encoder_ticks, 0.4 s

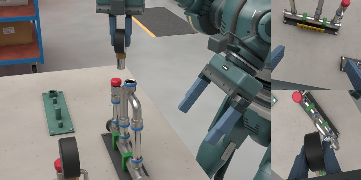R joints 117 11 -92 65 -67 104 6, 500 -40 368, 0 -1 -100, -77 64 -1, 24. L joints 118 67 -102 107 -91 68 -153, 531 300 315, 57 -15 -80, -26 -97 0, 110. Torso joints 386. Base. Camera 954 764 669, -48 -77 -43, -85 52 1
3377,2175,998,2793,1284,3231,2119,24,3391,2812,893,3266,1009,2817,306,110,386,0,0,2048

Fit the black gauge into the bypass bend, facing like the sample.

3380,2090,996,2716,1292,3229,2118,0,3392,2811,893,3266,1010,2818,306,110,386,0,0,2048
